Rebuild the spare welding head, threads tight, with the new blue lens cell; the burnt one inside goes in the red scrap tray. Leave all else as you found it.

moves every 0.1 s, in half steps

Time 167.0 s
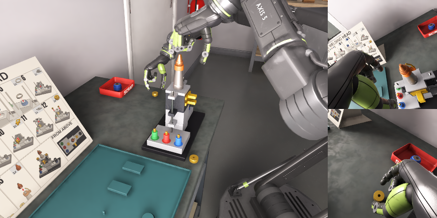C532 R493616479507588453401500485023t515520624i515573625m506543574r490540566l479539559e576552544 L517557403494599509598507483041t515493624i515416625m507457575r490459566l479461560e562549331

L522530438512468502500t500486500i500512500
L520540443512468502500t500497500i500501500
L518548449512468502500t500493499i500505499m500500498r500500498l500500499
L516554455512470502500t500498500i500503500m499500500r500501500l500501500
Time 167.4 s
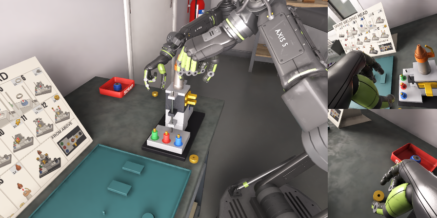C532 R493616479507588453401500485023t515520624i515573625m506543574r490540566l479539559e576552544 L521567391489598517599510508028t515483624i515424625m507457574r490459566l479461559e568557320

L515558459512468502500
L513562466512468502500i500501500m500500501r500500501l500500501
L511564472511468504500t501493499i501507499m500500499r500499499l500499499
L510566476511468504500t500499500i500501500m500499500r500499500l500499500e527542481
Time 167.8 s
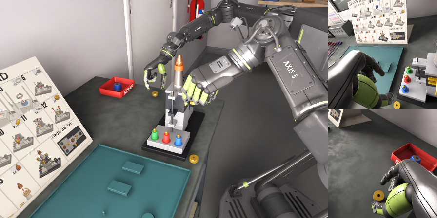C532 R493616479507588453401500485023t515520624i515573625m506543574r490540566l479539559e576552544 L523581385482596522594510532021t515479624i516429625m506457574r490459566l479461559e575567314

L510568480512468502500t500494499i500505499m500500499r500500499l500500499e523538488
L510570482514468502500t500501500i499497500m500500501r500500501l500500501
L507570485514468502500t500501500
L506568487511468504500
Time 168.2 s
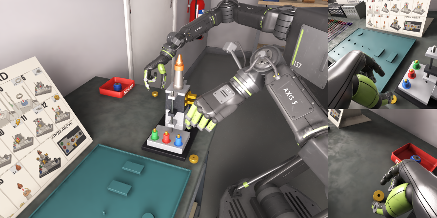C532 R493616479507588453401500485023t515520624i515573625m506543574r490540566l479539559e576552544 L524596382475593527583507555021t515479624i515428625m506457574r490459566l478461560e580577313

L507570490511468504500
L506572494512468502500
L504570495512468502500
L503566497511470504500e514540515
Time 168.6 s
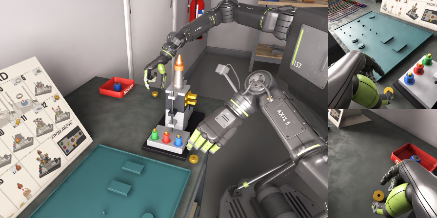C532 R493616479507588453401500485023t515520624i515573625m506543574r490540566l479539559e576552544 L524611381466590528568502573022t515479624i515427625m506457574r490459567l478461560e583588315

L505560497510474503500e512534514
L505536497506484502500e508522509
L503510499502494501500
L501498498
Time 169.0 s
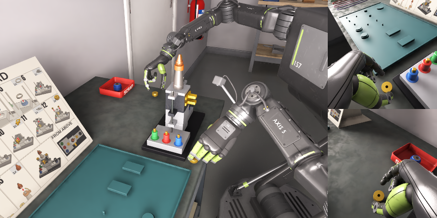C532 R493617479507588453401500485023t515520624i515573625m506543574r490540566l479539559e575552544 L525618381463588528560500580022t515479624i515427625m506457574r490459567l478461560e585592317

hold
R503500499 L503500499
R503510499 L500510500
R503520499500498500500 L500522500
R501524498 L500524500503500499500
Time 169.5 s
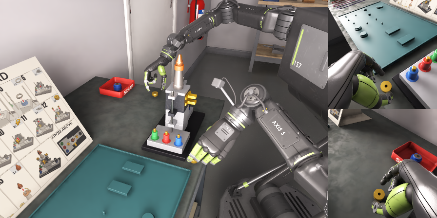C532 R493619479507588453401500485023t515520624i515573625m506543574r490540566l479539559e575553544 L524620381463588528560500580022t515479624i515427625m506457574r490459567l478461560e586593317

R500520500t500507500i500494500 L503522499t500494500i500504500
R503512499t500513500i500488500 L503514499500500500500t500488500i500510500
R503504499i500488500 L503506499
Rt500503499i500497499 Lt500491500i500510500
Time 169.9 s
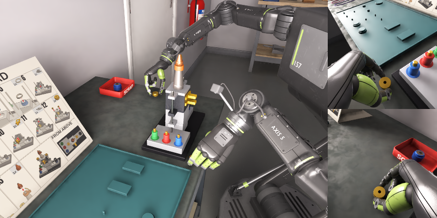C532 R493622479507588453401500485011t515528625i515565626m506543574r490540566l479539559e574554543 L524624381463588529560499580011t515471624i515434625m506457574r490459567l478461560e587595318

Rt500505498i501494498m500500499r500500499l500500499 Lt500498499i500502499m500500499r500500499l500500499
Rt501510496i502489496m500500497r500500497l501500497 Lt501493498i502507498m500500497r500500497l500500498
R501498498t501513496i502487496 Lt501488496i502512496l501500497
Rt501514496i502486496m500500497r500500497 Lm500500497r500500497
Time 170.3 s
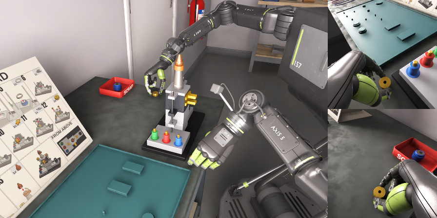C532 R493623479507588453401500485010t515529624i515564625m506544572r490540564l479539557e574554543 L524624381463588529560499580010t515470624i516435625m506457572r490459564l478461558e587595317

Ri502487496m500500497r500500497l501500497 Lt501486496i501513496m500500497r500500497l501499497
Rm500500497 Lm500500497
Rm500500497r500500497 Lm500500497r500500497l500500498
Rm500500497r500500497l500500498 Lm500500497r499500497l500500498
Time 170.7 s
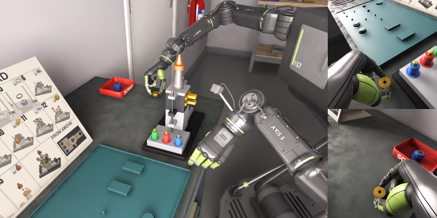C532 R493623479507588453401500485010t515529624i516564625m507544568r490540561l479539554e574554543 L524624381463588529560499580009t515470624i515435625m506457569r491459561l479460555e587595318

hold
Rm500500497r500501497l500501498 Lm500500497r500499497l500499498
R502496501
Lm500500497r500499498l500499498
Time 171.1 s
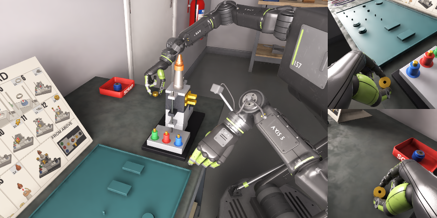C532 R493623479507588453401500485010t514529624i515564625m507544565r490541557l479540552e574554543 L524624381463588529560499580009t515470624i515435625m506457565r490459558l479459553e587595318

Rt503513496m500501498r500501499l500501499
hold
Lm500498499r500499499
R501488498t501513497r499501499l500501499 L503492499
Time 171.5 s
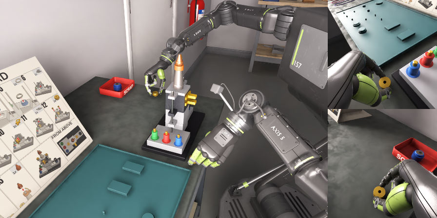C532 R493623479507588453401500485010t516529624i515564625m507545563r490542557l479541551e574554543 L524624381463588529560499580009t515470624i515435625m506456563r490458557l478459552e587595318

R503474499 L503478499
R503452499 L501460498500506500500
R505432497500502500500 L501442498500516500500e491466481
R508412494500504500500 L499428497500524500500e492454472
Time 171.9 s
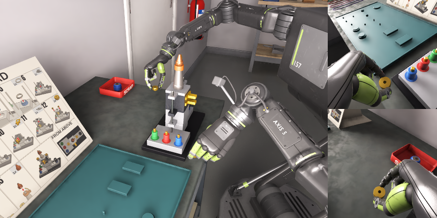C532 R493614479507588453401500485010t515529624i515564625m507545563r490542556l478542550e576552545 L524616381465588531565499576010t515470624i515435625m506455563r490458556l478459551e586591316

R514400490502504501500 L496418499500530500500e494452473
R519398485502504501500 L495414503502534501500e498454474
R527398481500504500500 L494414506502534501500e495452477
R535404475498504499500 L490416512500534500500e488450484
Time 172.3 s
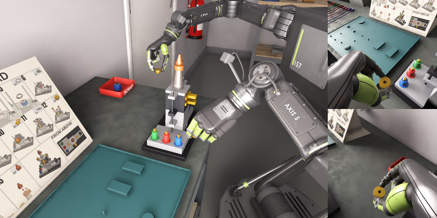C532 R497592477505588454401499489010t515529624i515564625m507545563r490542556l478542550e581547547 L523599382473588538581499559010t515470624i515435625m506455563r490458556l478459551e584581310

R544410468500504500500 L487416515500534500500
R554420456501504498500 L483418522500534500500
R561432446501504498500 L478422529502534501500
R559446433500504500500 L473430538502534501500
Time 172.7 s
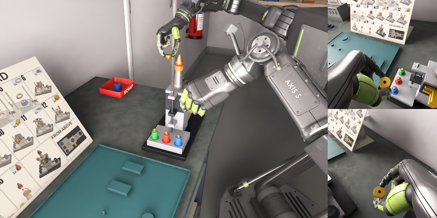C532 R507576468503588453400500492010t515529624i515564625m507545563r490542556l478542550e583544548 L519582387484589543593499536010t515470624i515435625m506455563r490458556l478459551e579572311

R555462419500504500500e476468484 L467442546500534500500
R546478408 L460456554499534502500
R533488401500504500500 L457472562501532503500
R523496396 L463494556502530501500
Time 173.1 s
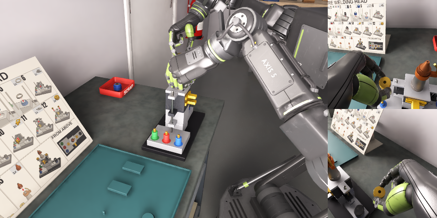C532 R517570449501589454400499496010t515529624i515564625m507545563r490542556l478542550e575537542 L511572399495589546599499512010t515470624i515435625m506455563r490458556l478459551e570567319

R512498395498504499500 L476520536502524501500
R506508409e436468436 L489528515502514501500
R503524438500504500500
R502526467
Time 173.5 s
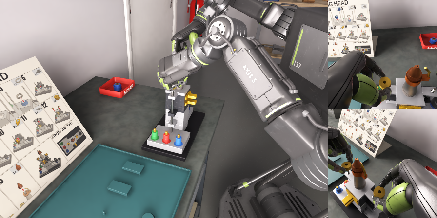C532 R518573431501588453400500498010t515529624i515564625m507545563r490542556l478542550e561531529 L508576404501588547600499500010t515470624i515435625m506455563r490458556l478459551e568569323

R504514489 L504498501499500502500
hold
L502498501
hold
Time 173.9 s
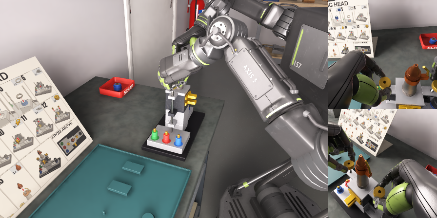C532 R518575429500588453400500499010t515529624i515564625m507545563r490542556l478542550e560531528 L508577404501589546600499500010t515470624i515435625m506455563r490458556l478459551e569569323

hold
R499502497 L503502499
R497504495 L504506501t500487496r499499499
R499508496 L504508501
R501508498 L503508499
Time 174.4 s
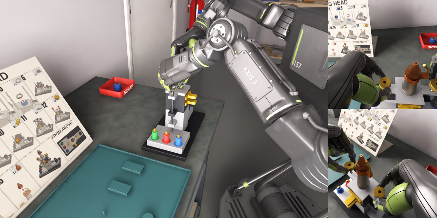C532 R517576429500588453400500499010t515529624i515564625m507545563r490542556l478542550e559532527 L508578405501589547600499500010t515470624i515435625m506455563r490457556l478458551e569570323

R502508501 L503510499
R504508501 L503508499
L504508499
hold
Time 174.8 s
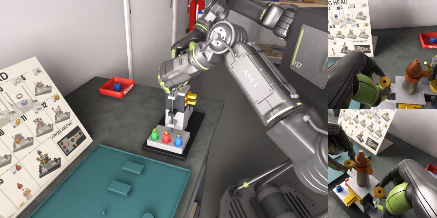C532 R517578429500588453400500498010t515529624i515564625m507545563r490542556l478542550e559533527 L508579404500588547600500500010t515469624i515434625m506455563r489457556l478458551e569571322

R501498498
hold
L502504501
L502498501
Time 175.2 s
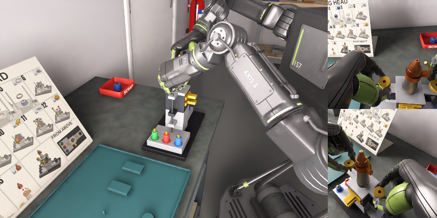C532 R517578429500588453400500498010t515529624i515564625m507545563r490542556l478542550e559533527 L508579404500588547600500500010t515469624i515434625m506455563r489457556l478458551e569571322

L504492501
L504492501
L504494501
hold
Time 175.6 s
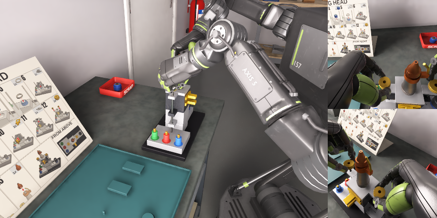C532 R517579429500588453400500498010t515529624i515564625m507545563r490542556l478542550e559533527 L508578405501589546600499500010t515469624i515434625m506455563r489457556l478458551e569571323

hold
hold
L504498499500500506500
L504498499498500512500
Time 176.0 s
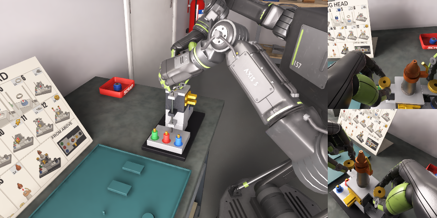C532 R517578429500588453400500498010t515529624i515564625m507545563r490542556l478542550e559533527 L509578405498589546600502500010t515469624i515434625m506455563r489457556l478458551e569571322

L504500499499500510500
L504502499
L503506499
L501508498
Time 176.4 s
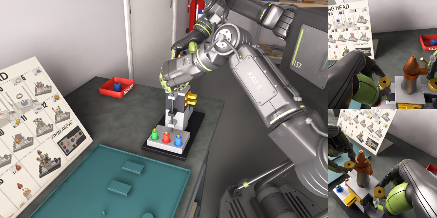C532 R517578429500588453400500499010t515529624i515564625m507545563r490542556l478542550e559533527 L509579405495589546600505500010t515469624i515434625m506455563r489457556l478458551e570572322

hold
L503500499
hold
hold
